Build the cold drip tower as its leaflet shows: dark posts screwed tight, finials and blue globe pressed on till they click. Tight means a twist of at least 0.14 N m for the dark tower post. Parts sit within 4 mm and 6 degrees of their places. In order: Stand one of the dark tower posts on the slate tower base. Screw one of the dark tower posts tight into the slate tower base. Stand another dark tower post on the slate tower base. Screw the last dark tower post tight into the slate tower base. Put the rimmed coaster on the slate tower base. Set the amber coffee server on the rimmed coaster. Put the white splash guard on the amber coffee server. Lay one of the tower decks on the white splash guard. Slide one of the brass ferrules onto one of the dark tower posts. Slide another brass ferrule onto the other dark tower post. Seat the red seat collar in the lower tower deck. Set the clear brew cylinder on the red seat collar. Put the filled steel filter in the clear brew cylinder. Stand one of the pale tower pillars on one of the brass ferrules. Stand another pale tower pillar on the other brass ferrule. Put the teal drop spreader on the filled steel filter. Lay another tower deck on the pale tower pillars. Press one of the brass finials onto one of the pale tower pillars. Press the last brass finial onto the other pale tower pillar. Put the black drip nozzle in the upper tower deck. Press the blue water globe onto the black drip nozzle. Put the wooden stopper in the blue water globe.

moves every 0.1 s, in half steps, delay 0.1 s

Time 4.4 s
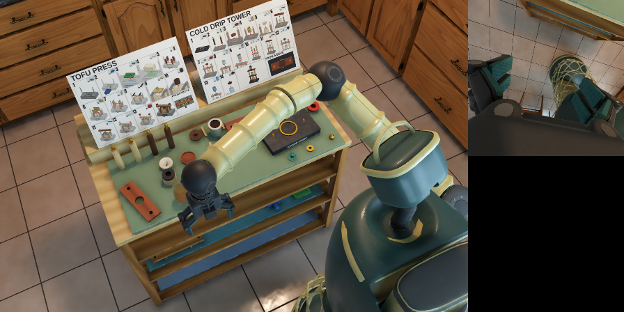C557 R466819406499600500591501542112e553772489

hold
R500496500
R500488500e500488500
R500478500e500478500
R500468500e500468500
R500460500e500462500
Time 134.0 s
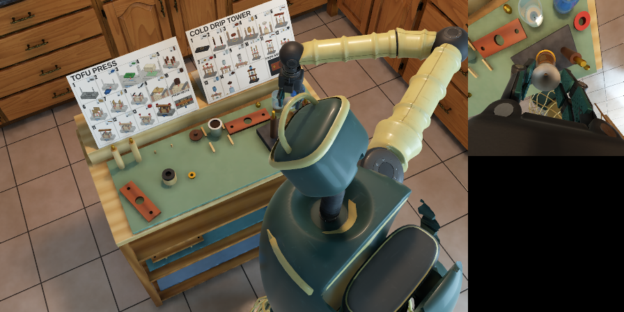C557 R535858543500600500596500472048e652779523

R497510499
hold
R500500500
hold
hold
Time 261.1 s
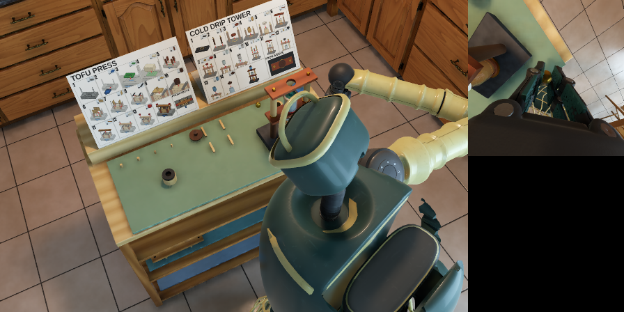C557 R575869534500600500587500451016e683819482

R486392507499494498500
R484394510500494500500
R483394512500494500500
R483392512497496499500
R481396511497496499500
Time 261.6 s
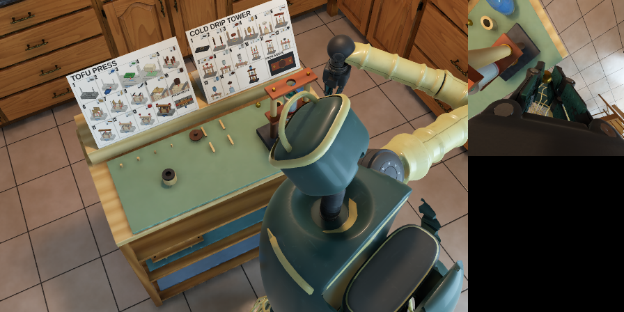C557 R571839536500600500590500456016e679812493

R479400512500494500500
R476414515500490500500
R469426522499486498500
R461434527500484500500
R457440528500486500500
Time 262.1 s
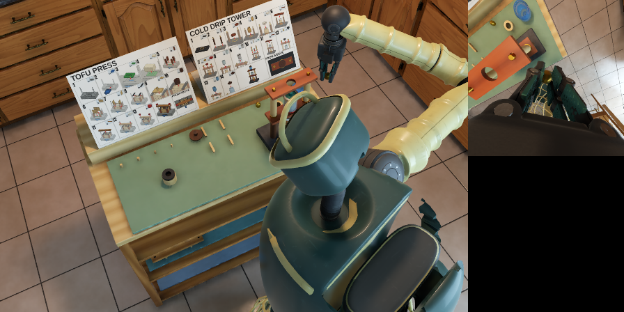C557 R563816542500600500594500465016e671797506

R459456527500486500500
R464476524500484500500
R469498520501488502500
R473512518503492501500
R479508514503494501500
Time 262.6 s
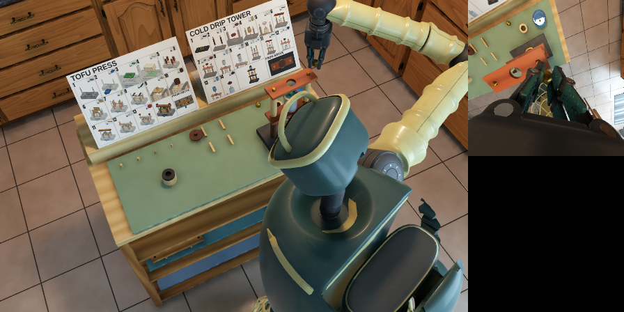C557 R554812548501600500597499477016e664784513

R486498507501494502500
R492498503500496500500
R496504501
R498506501
R499502498
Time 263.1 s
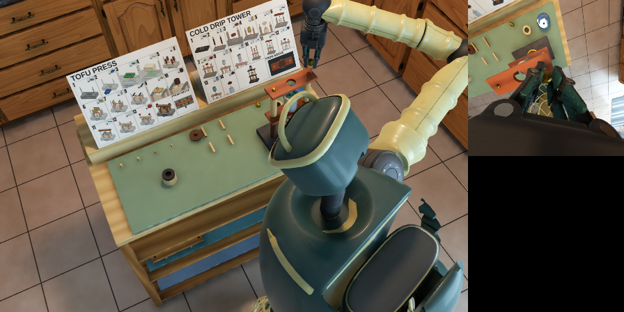C557 R551813550500600500598500480016e663782515

hold
hold
hold
hold
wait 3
R497508497
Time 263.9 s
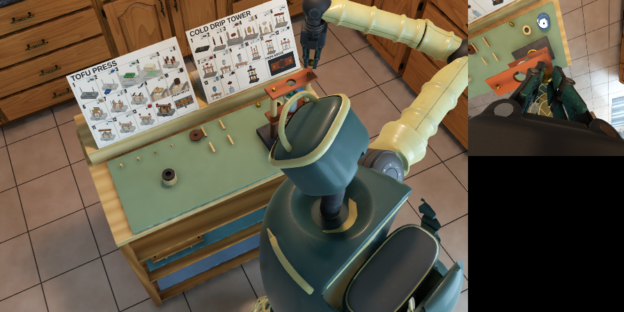C557 R552813550500600500598500480016e663782515

R495520498501500502500
R493532498
R492536496
R495528498503500501500
R499518498
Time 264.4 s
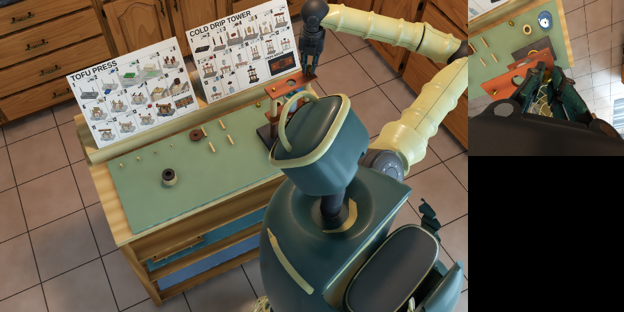C557 R550820549499600501598501480016e664784514

R499512496
R499510498
R500508500
R499508498
R499504498
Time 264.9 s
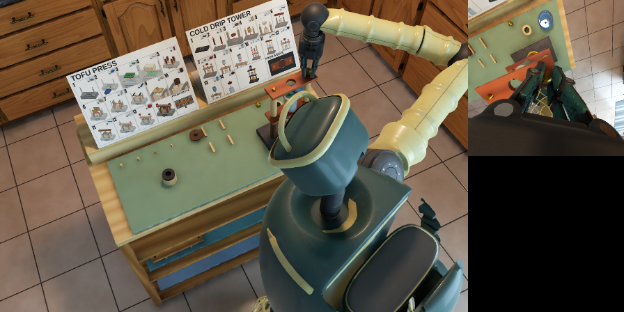C557 R550823549499600501598501480016e664785513

hold
hold
R497506499
R499512498
R499514498
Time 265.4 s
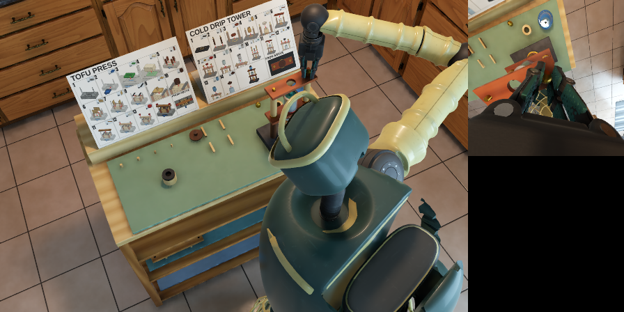C557 R550825549499600501598501480016e664785513

R499516498
R500518500
hold
hold
R500508500
R500502500
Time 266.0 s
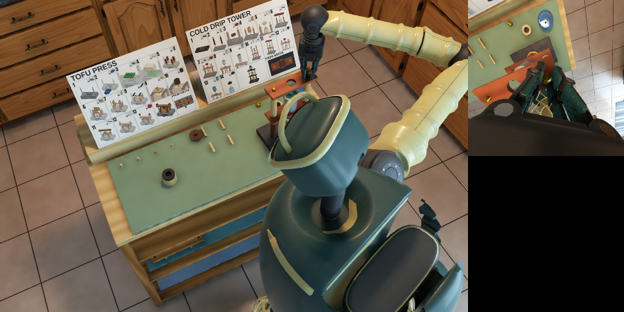C557 R550825549499600501598501480016e664785513

R498498501
R499492498
R499490498500500500500
R499492498
hold
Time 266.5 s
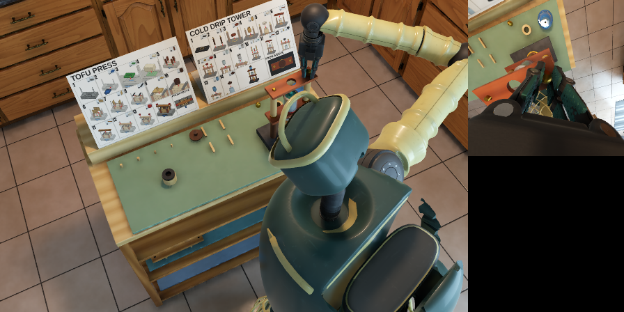C557 R550824549499600501598501480016e664785513

hold
R497502499
R497506499500500500514
R499504498
hold
R499500498
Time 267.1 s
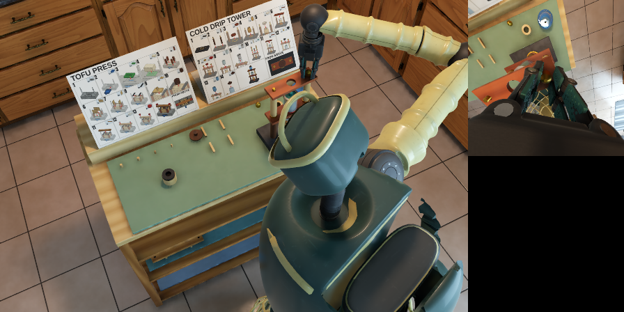C557 R550825549499600501598501480030e664785513

R499498498
R497484499
R494468500
R484456508500494500500
R469452515500486500503
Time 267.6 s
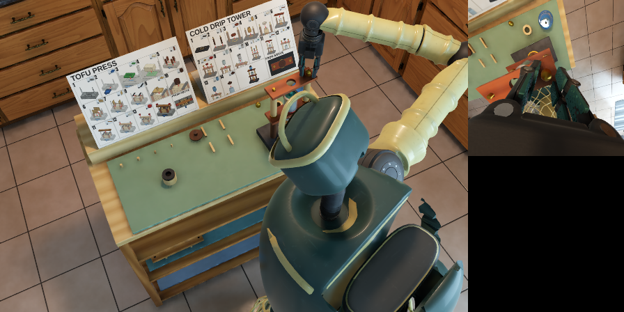C557 R550822549499600501598501480030e663784514

R450464526500478500500
R438484535499472498503
R435512538499468498500
R436538536500470500500
R443562531501476502500
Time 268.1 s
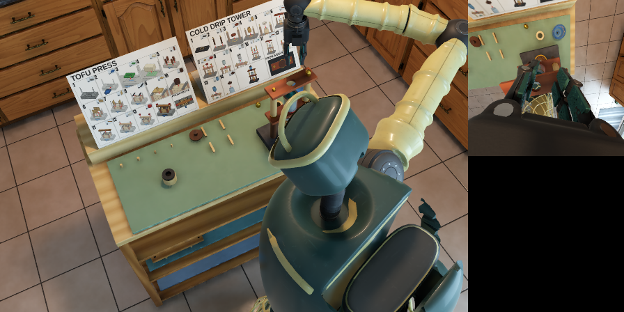C557 R535817558500600500600500504036e648766525

R449580529501480502503
R456590524503482501500
R457590522503484501500
R461594520501484502500
R465594521501484502500
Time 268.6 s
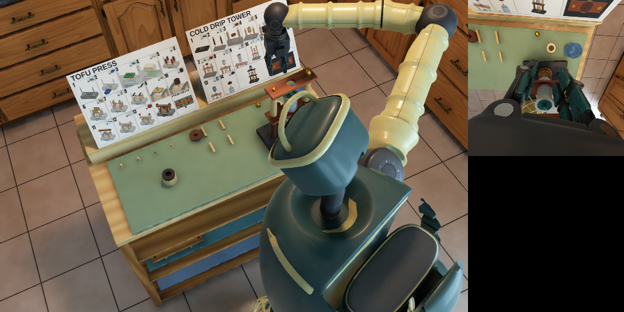C557 R521839566501600500597499523039e633761532

R468598518501486502500
R471598515501488502500
R473598514501488502500
R473598514503488501500e449522523
R475596513503490501500e451528522
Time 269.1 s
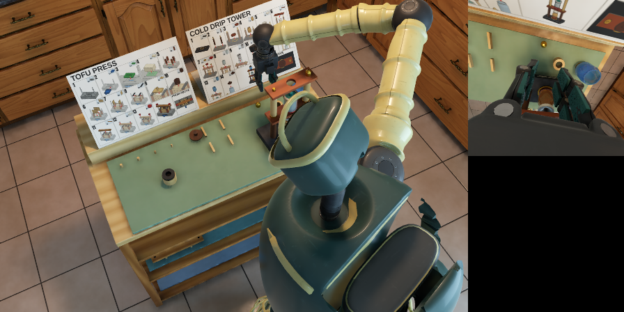C557 R512866571501600499593500536039e617764539

R479592512501490502500
R486576507
R492558503
R498538501
R501522497
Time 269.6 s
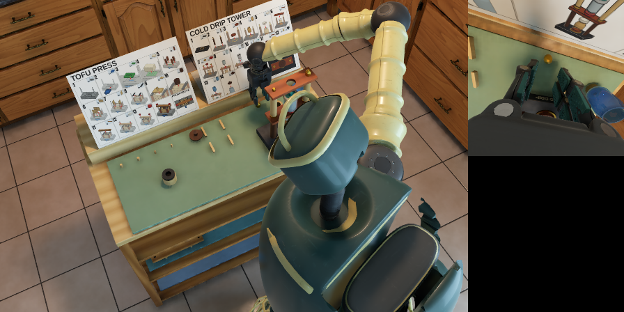C557 R508887573501600499591500541039e607769543

R499512498
R499506498500498500500
hold
R502500499
hold
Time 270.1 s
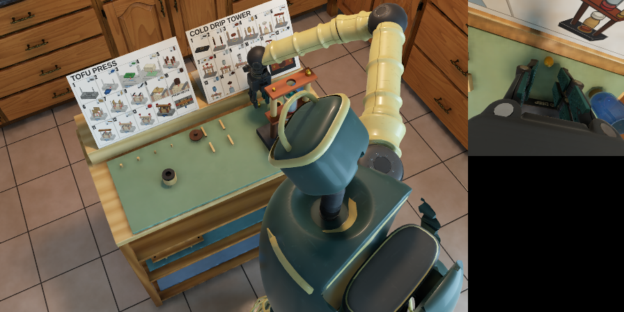C557 R508890573500600499591500542039e606770543

hold
hold
Re487482500
Re479466501
R497496499e475460501
